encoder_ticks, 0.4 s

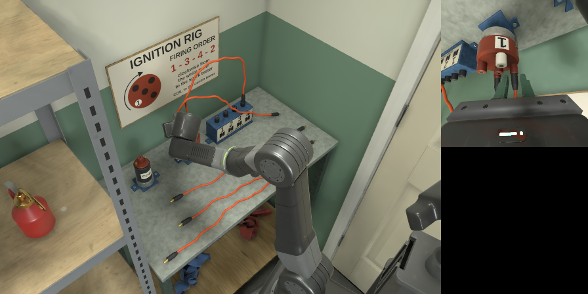R joints 3 25 88 -42 36 63, 648 -167 143, 56 -42 -71, 61 79 1, 25. Torso joints 257. Camera 3 534 1099, 37 -56 -74, -83 -56 1
2082,2332,3045,1570,2458,2764,25,257

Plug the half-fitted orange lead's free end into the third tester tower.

2063,2281,3078,1612,2484,2695,34,257
